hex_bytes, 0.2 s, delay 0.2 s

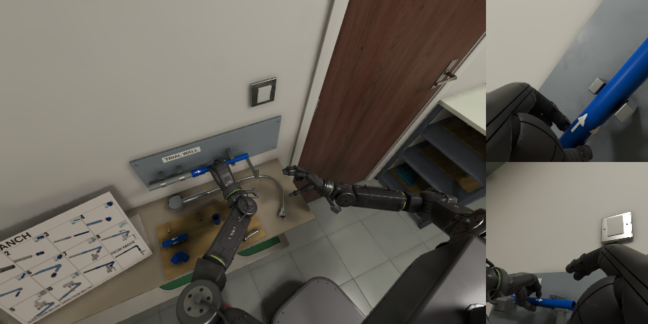R 145 665 390, -96 27 -4, -27 -87 42, 81, tips 13 -11 103, 20 89 104, 5 90 105, -8 33 56, -18 33 51. L -108 652 460, -50 50 71, 19 86 -47, 8, tips 20 -25 104, 14 -53 105, 5 -38 53, -9 -36 47, -18 -35 43. Base. Camera 826, -2 81 59, 100 2 0

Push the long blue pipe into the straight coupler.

8048017FC800800800000800800800800800800800800800800800800800800800800800800800800800BFB7BC8448097F07BC7FB8008008358008038297FF8038297FF8017FE
